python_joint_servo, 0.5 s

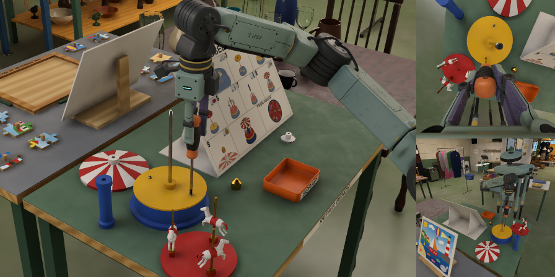R joints 12 112 -71 81 -71 111 54, 666 280 227, 1 0 -100, 38 -92 1, 31. Torso joints 619. Base. Camera -20 1034 835, 55 -65 -52, -74 -67 4
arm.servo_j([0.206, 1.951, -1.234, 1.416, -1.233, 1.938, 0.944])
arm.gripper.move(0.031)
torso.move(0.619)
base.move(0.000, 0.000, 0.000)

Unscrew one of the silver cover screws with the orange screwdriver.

arm.servo_j([0.207, 1.935, -1.221, 1.421, -1.241, 1.949, -0.193])
arm.gripper.move(0.022)
